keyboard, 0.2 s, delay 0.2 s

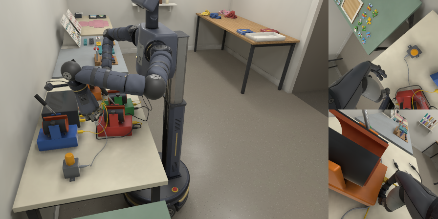R -424 870 1643, -11 99 -12, -17 10 98, 9, tips 10 27 124, 18 51 125, 8 51 124, -10 43 56, -22 42 51. L -301 578 908, 2 74 67, -39 -61 69, 29, tips 15 -25 124, 23 -68 126, 6 -69 125, -10 -40 66, -22 -39 59. Base. Camera 1711, 2 52 85, 100 -4 0

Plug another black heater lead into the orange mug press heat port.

R> d3 w1 q1 z4 thumb -2 -10 1 index -2 4 1 middle 1 3 1
